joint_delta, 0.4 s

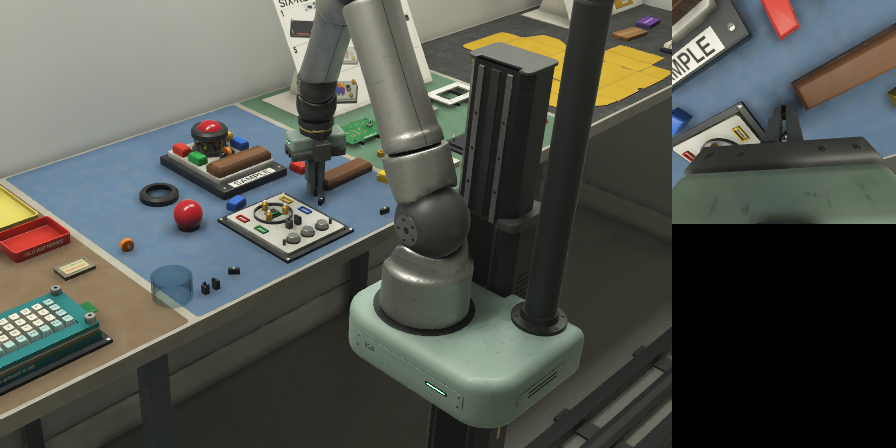R joints 96 26 -17 118 12 38 -8, -109 -417 17, 0 0 -100, -92 39 0, 6. Torso joints 447. Base. Camera 1028 763 883, -62 -61 -50, -71 70 3

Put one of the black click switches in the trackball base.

R492486497499492514501501 B500500500
